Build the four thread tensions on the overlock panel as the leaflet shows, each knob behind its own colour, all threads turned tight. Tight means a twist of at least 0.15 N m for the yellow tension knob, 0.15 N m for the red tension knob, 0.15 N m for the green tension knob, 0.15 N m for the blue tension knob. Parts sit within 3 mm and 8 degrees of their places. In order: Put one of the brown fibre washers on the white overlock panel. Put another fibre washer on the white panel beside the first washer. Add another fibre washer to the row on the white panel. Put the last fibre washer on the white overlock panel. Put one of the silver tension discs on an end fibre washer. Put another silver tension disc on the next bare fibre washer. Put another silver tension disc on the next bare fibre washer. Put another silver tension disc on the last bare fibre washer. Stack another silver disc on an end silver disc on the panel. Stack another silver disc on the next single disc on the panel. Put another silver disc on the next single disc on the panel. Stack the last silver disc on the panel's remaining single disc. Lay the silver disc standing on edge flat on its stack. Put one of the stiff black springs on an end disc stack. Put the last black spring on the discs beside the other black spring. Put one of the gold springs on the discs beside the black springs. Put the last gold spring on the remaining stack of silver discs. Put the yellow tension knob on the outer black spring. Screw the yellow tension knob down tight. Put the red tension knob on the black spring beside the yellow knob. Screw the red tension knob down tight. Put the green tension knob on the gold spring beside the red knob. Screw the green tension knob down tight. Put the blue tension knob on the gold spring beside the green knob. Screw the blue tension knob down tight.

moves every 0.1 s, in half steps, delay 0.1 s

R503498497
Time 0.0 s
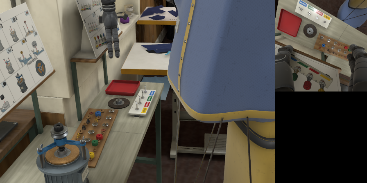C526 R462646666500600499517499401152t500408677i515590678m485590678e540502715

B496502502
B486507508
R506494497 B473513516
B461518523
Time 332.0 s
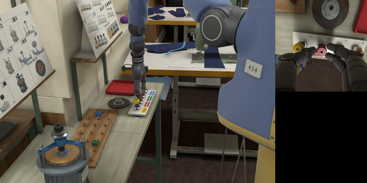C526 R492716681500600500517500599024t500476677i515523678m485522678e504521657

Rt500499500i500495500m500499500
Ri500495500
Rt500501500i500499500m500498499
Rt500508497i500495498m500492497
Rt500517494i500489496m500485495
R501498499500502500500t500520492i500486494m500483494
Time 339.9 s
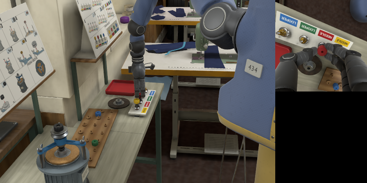C526 R492716682500600500490500401017t500480676i515519678m485519678e537528676

R503496497500602500500
R503496497500602500500
R501496499501598501500
R500496497501586501500e527528519
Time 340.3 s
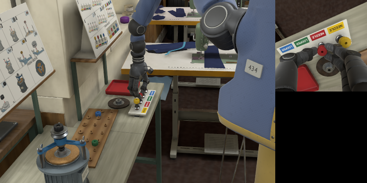C526 R492716682500600500431500428017t500480676i515519678m485519678e544531680

R500496497500578500500
R499498501500572500500t500522490i500486494m500480492
R497498503503570500500e521526516
R497496506503572500500i500491496m500476491
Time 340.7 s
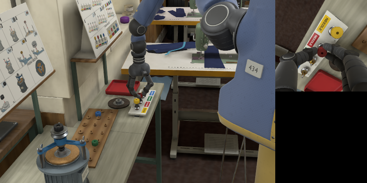C526 R493717680500600500401500483015t500480676i515512676m485523678e552536684

R498496510500572500500
R498496510500572500500i500491496m500477492
R500496511503564500500
R501494513503540500500
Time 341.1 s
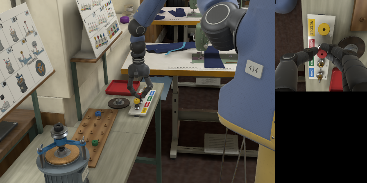C526 R492717679499600500406500533011t500481675i515505674m485523679e557540686

R504494513
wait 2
Rt500515494i500497498m500483495
Rt500504499i500499500m500495499
Rt500499500i500501500m500501500
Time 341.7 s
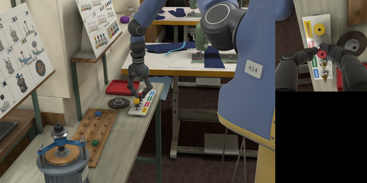C526 R492717679499600500408500538011t500481675i515505674m485524679e557541686

Rt500498500i500503500m500502500
Rt500497500i500504500m500503500
Rt500496500i500507500m500504500
Rt500492500i500521502m500505499
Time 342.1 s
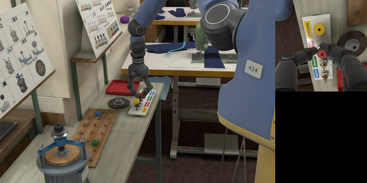C526 R492717679500600500408500539016t500477676i515505674m485527679e557541686

Rt500495500i500527503m500501499
Rt500497501i500530504m500499499
Ri500527504m500498500
R500496500i500507502m500498500
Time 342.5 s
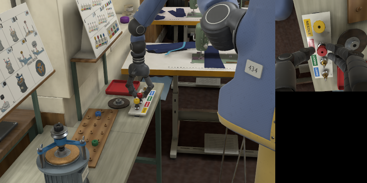C526 R493716682500600500408500539036t500471676i515531677m485529678e558540686

R499488496i500495501
R500482494i500490500
R500476494
R499470493
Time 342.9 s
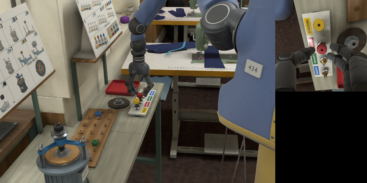C526 R493715682500600500408500539036t500471677i515532678m485528678e559539686

R492470480500498500500i500498500
R479476462500496500500
R464488434499492499500e463514502
R455500413499490499500e446526505
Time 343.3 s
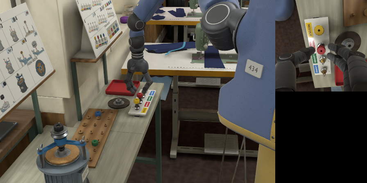C526 R490709677499600500407499538034t500471677i515528678m485528678e559535684

R450504406501488499500e433532503
R450504403500486500500
R449504402500484500500
R450504403500482500500
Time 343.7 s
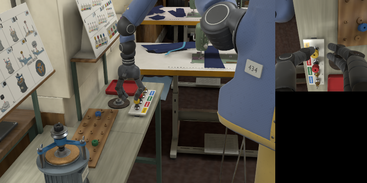C526 R480710658500600500404500529034t500471677i515527678m485528678e547540685

R450504403500482500500
R450504403500482500500e425546495
R450504403500482500500e424552493
R450504403500482500500e424552490
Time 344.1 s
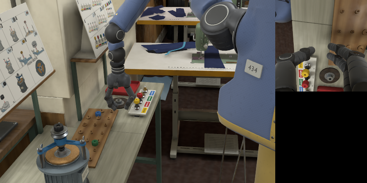C526 R468711637500600500401500516034t500471677i515527678m485528678e531548684

R450504403500482500500e418554485
R450504403500482500500e418560482
R452502405500484500500e421562479
R452504405500486500500e423566475
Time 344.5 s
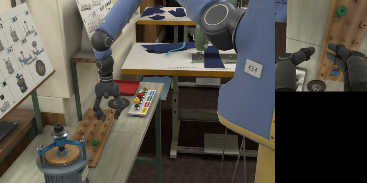C526 R455712613500600500400500500034t500471677i515527678m485528678e509563679

R455504410501488501500
R460506419501490501500
R470516437500492500500
R482526459500494500500
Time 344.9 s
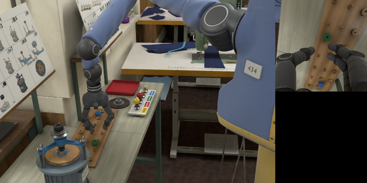C526 R446714596500600500400500492034t500471677i515527678m485528678e497574675

R492528480
R499524493499498501500
hold
R503500500
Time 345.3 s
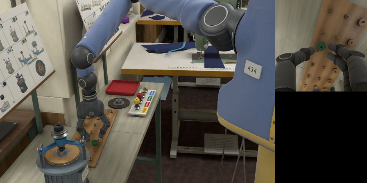C526 R443720590501600500401501489034t500471677i515527678m485528678e491580671

hold
hold
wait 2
R506496500
R506494500
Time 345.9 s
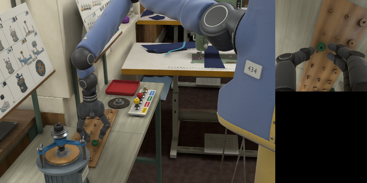C526 R443721590500600500401500489034t500471677i515527678m485528678e491580671

hold
hold
R501500499
R503506497
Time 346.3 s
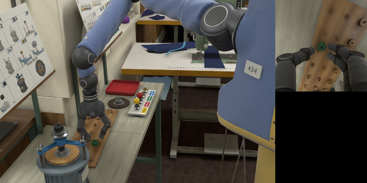C526 R443720590500600500401500489034t500471677i515527678m485528678e491580671

R503514497
R503518497
R501520499
R503516500
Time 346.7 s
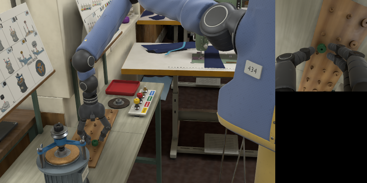C526 R443724590500600500401500489034t500471677i515527678m485528678e490581670

R504512501
R504506501
R503502500
hold
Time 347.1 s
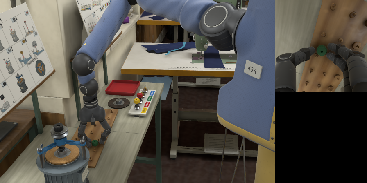C526 R443727590500600500401500489034t500471677i515527678m485528678e488582670

hold
Rt500504500i500496500m500495500
Rt500505500i500495500
Rt500505500i500495500m500495500
Rt500505500i500495500m500495500
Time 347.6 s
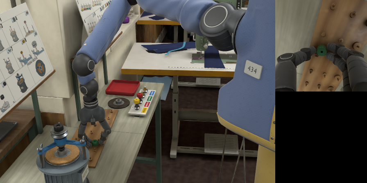C526 R443727590500600500401500489028t500474677i515525678m485524678e488582670

Rt500505500i500495500m500495500
Rt500500499i500499500m500495500
Rt500505499i500496499m500497499
Rt500514495i500489496m500491496
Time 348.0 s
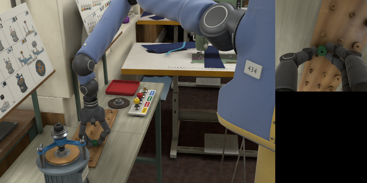C526 R443727590500600500401500489021t500477677i515522679m485520679e488582670

Rt500522491i500483494m500485494
Rt500517493i500486495m500487495
Rt500517493i500486495
Rm500487495
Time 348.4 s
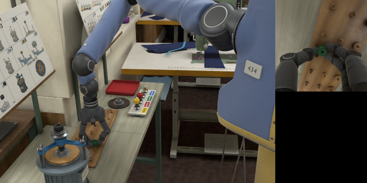C526 R443727590500600500401500489018t500480676i515521678m485519678e488582670

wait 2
R501494499
R501488499
R504484499
R504478501501498501500
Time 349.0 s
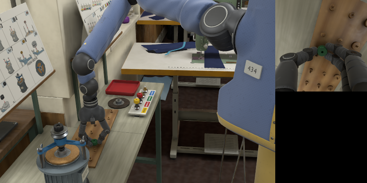C526 R443726590500600500401500489018t500480676i515521678m485519678e489582670

R506464509501492501500
R512450521500482500500
R528456551499468499500e551452526
R543472581501454499500t500517493i500485494m500486495e567438535
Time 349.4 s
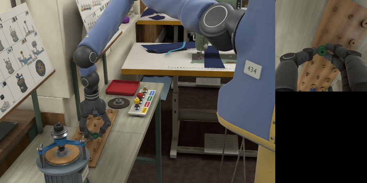C526 R446718596500600500403500475018t500480676i515521678m485519678e496574674

R550480597500444500500t500520492i500483494m500484494
R550484600499436499500t500522491i500481493m500482493
R547486597499432499500t500523490m500481493
R545486593500432500500
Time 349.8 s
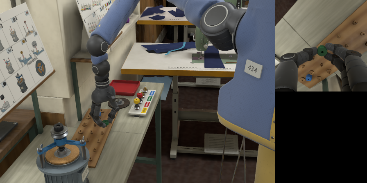C526 R455715615500600500421500438018t500480676i515520678m485519678e508562678

R544486588500432500500e563444511
R544486585501430499500
R541486583499430499500
R540488581499430499500
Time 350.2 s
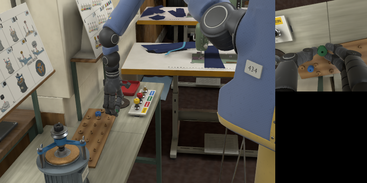C526 R465713634500600500464500407017t500480676i515520678m485519678e523548680

R540488581500430500500
R540488578500432500500e535462496
R541486580500432500500e534466495
R543486584500430500500e528464492
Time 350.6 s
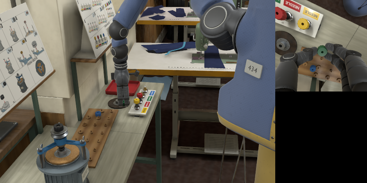C526 R474711652500600500516500401017t500480676i515520678m485519678e533536679

R544486585501430499500e524464490
R543486587501430501500
R544486591500432500500
R547486594500434500500
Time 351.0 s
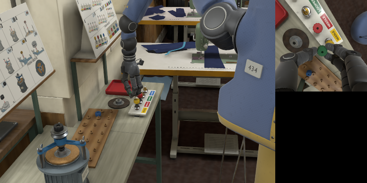C526 R485708675500600500569500428017t500480676i515520678m485519678e541525676

R547486594500440500500
R543488587501448501500
R536502571503460500500e497506503
R525516548501472499500
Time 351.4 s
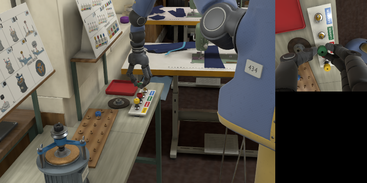C526 R494707694500600500592500461017t500480676i515520678m485519678e542521674

R512524527500484500500
R504524507501492501500
R501514499
hold
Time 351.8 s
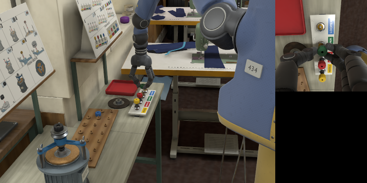C526 R496712698500600500595500469017t500480676i515520678m485519678e541524675

hold
hold
hold
hold
R499498496
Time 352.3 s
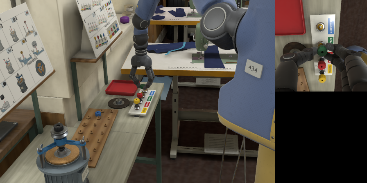C526 R496712698499600500595501468017t500480676i515520678m485519678e540524675

R499498496500498500500
hold
hold
R497502497
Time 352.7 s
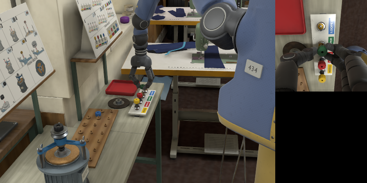C526 R495712697499600500595501469017t500480676i515520678m485519678e540525675

R496506499
R497506497
R500506497
R501506499
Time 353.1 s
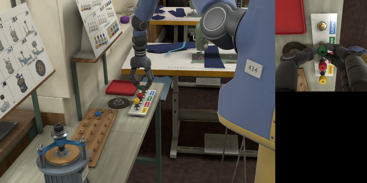C526 R495714697499600500595501469017t500480676i515520678m485519678e539526676

R501506499
R500506497
R500508497500508500500
R501506499500542500500
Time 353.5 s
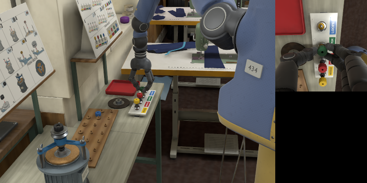C526 R495716697500600500594500467017t500480676i515520678m485519678e538528677

R501504499500578500500e528530523
R501504499500594500500
R501504499500596500500e541536527
R501502499501598501500
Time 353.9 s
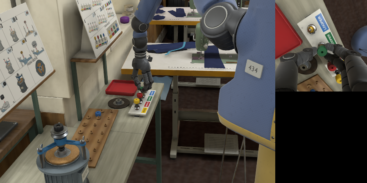C526 R495716698500600500554500416017t500480676i515520678m485519678e547532681

R503504497501598501500
R503504497500598500500
R503502497500596500500e536542523
R501504496501598499500
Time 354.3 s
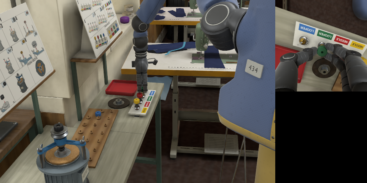C526 R495716698500600500492500400017t500480676i515520678m485519678e555536684

R501504496501598499500
R503504494501598501500e536546520
R503504494501598501500
R503504494500598500500
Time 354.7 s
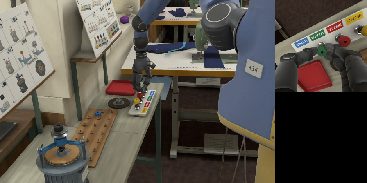C526 R496716698499600500421499439017t500480676i515520678m485519678e568545688

R502504493501596499500e528550517
R502504493501598499500
R500504494500598500500
R500504494500596500500
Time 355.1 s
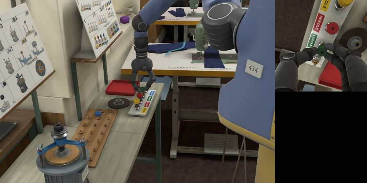C526 R496716697499600500400499499017t500480676i515520678m485519678e575551691

R500504494500590500500e521550513
R500504494499556499500
R501504496499520499500
hold
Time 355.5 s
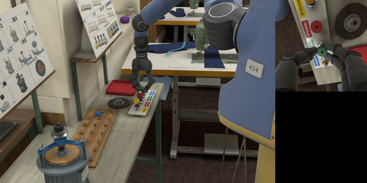C526 R496716697499600500413500549017t500480676i515520678m485519678e581558692

R501504496501500499500
hold
hold
R500502497t500517493i500486495m500486495
R500502497499496499500t500506498i500495498m500495498
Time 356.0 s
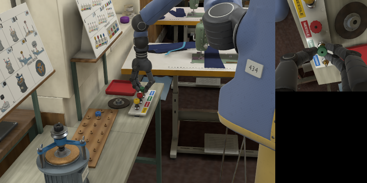C526 R496716697500600500413499550017t500480676i515520678m485519678e581558692

R500500497499484499500t500499500i500501500m500501500
R500498497500468500500t500498500i500502500m500502500
R500498500500438500500t500497500i500503500m500503500
R500498500500412500500t500497500i500504500m500504500e460474494
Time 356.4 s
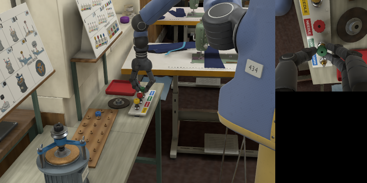C526 R496716697500600500405500533022t500477676i515522678m485521678e579556692

R499498499500404500500t500495500i500505500m500506500
R500496497500402500500i500503500
R499496499500402500500e453472489
R499496499500402500500
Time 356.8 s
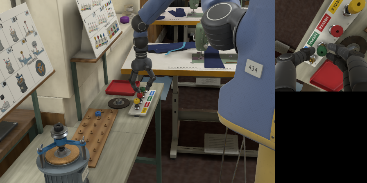C526 R496716698500600500408500460032t500472677i515527678m485526678e571548690

R499496499500402500500
R499496499500402500500e452476488
R497498497500402500500
R497496497500402500500
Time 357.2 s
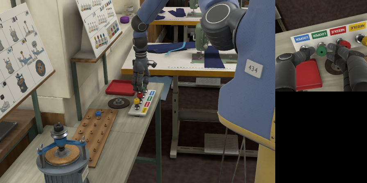C526 R495716698500600500461500408033t500471677i515527678m485527678e562540687

R499496499500402500500e449480485
R499498496500402500500
R499498496500402500500
R500496497500402500500e451486484
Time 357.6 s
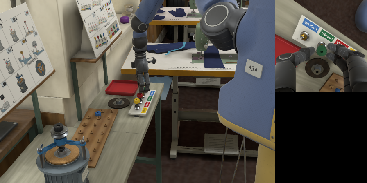C526 R495716697500600500535500406033t500471677i515527678m485527678e551534682

R500496497500402500500
R499496496500402500500
R499496496500402500500e449492482
R501498496500402500500
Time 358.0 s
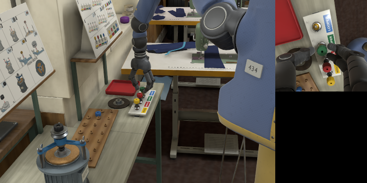C526 R495716697500600500594500465033t500471677i515527678m485527678e538528677

R501498496500402500500
R501498496500402500500e449498482
R503496497499402499500
R503496497499402499500
